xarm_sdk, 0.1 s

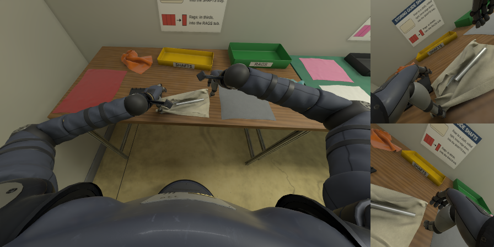R 577 -96 935, 16 10 -98, 99 5 16, 45, tips 15 17 125, 21 77 126, 4 77 126, -13 77 122, -28 80 109. L 535 139 887, 30 -10 -95, -95 5 -31, 96, tips 15 11 123, 21 -105 124, 4 -106 125, -13 -107 122, -28 -105 102. Base. Head 3 58. Camera 119 4 1352, 53 3 -85, 5 -100 0
right.set_servo_cartesian([577.3, -95.5, 935.2, 170.7, -5.0, 93.6])
right.set_gripper_position(397)
right.move_thumb(14.5, 17.0, 124.8)
right.move_index(20.9, 77.0, 125.8)
right.move_middle(4.1, 76.7, 125.6)
right.move_ring(-12.5, 77.3, 121.8)
right.move_little(-27.8, 79.7, 109.5)
left.set_servo_cartesian([534.7, 138.6, 886.8, -162.2, -4.9, -94.5])
left.set_gripper_position(850)
left.move_thumb(15.4, 11.4, 123.1)
left.move_index(21.5, -105.4, 124.1)
left.move_middle(3.6, -106.1, 125.4)
left.move_ring(-12.9, -106.6, 121.9)
left.move_little(-27.8, -104.6, 102.1)
base.move(0.0, 0.0, 0.0)
head.move(3.0, 58.1)

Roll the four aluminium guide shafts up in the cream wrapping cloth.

right.set_servo_cartesian([577.1, -95.4, 935.3, 170.7, -5.0, 93.6])
right.set_gripper_position(398)
right.move_thumb(14.7, 16.7, 124.8)
right.move_index(20.9, 76.9, 126.0)
right.move_middle(4.0, 76.0, 124.8)
right.move_ring(-12.5, 77.1, 121.7)
right.move_little(-27.7, 79.5, 109.5)
left.set_servo_cartesian([532.9, 138.6, 889.7, -162.2, -4.9, -94.5])
left.move_thumb(15.5, 11.8, 123.5)
left.move_index(21.4, -105.8, 124.8)
left.move_middle(3.7, -106.3, 125.4)
left.move_ring(-12.8, -106.0, 121.9)
left.move_little(-27.6, -104.6, 102.3)
